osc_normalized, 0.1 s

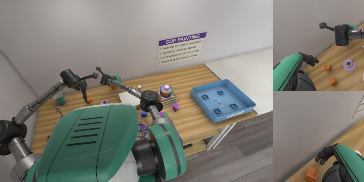R 753 -94 61, 40 19 -90, 44 -90 1, 50, tips 15 14 124, 24 79 125, 6 79 125, -10 40 66, -21 39 60. L 513 80 255, 0 0 -100, -100 0 0, 96, tips 15 12 123, 23 -106 124, 6 -106 125, -10 -40 66, -21 -39 60. Base. Camera -117 -49 848, 67 -18 -72, -29 -96 -3

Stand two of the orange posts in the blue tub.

[0.017, 0.009, -0.040, 0.000, 0.000, 0.000, -0.05, 0.000, 0.000, 0.000, 0.000, 0.000, 0.000, 0.000, 0.000, 0.000, 0.000, 0.000, 0.000, 0.000, 0.000, 0.000, 0.000, 0.000, 0.000, 0.000, 0.000, 0.000, -1.00, 0.000, 0.000, 0.000, 0.000, 0.000, 0.000, 0.000, 0.000, 0.000, 0.000, 0.000, 0.000, 0.000, 0.000, 0.000, 0.000, 0.000, 0.000]
